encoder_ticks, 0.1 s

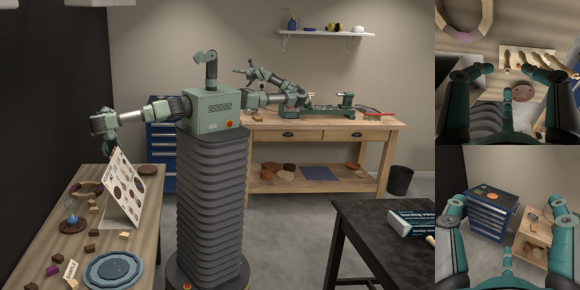R joints 95 114 -65 138 -139 57 -37, 385 -514 587, 96 -19 -19, -24 -92 -29, 142, tips 0 -82 147, 71 41 147, -71 41 147. L joints 59 72 -69 103 -132 100 5, 423 441 184, 0 0 -100, 99 11 0, 55, tips 0 35 147, 31 -18 146, -31 -17 146. Torso joints 498. Base. Camera -1510 1016 1014, 76 -53 -37, -56 -83 4
3124,3349,1306,3621,471,2700,1629,142,0,-82,147,71,41,147,-71,41,147,2714,2862,1267,3218,543,3190,2107,55,0,35,147,31,-18,146,-31,-17,146,498,0,0,2048

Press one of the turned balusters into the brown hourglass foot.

3124,3349,1306,3621,471,2700,1629,142,0,-82,147,71,41,147,-71,41,147,2685,2853,1265,3202,542,3152,2118,33,0,24,147,21,-12,146,-21,-12,146,498,0,0,2048
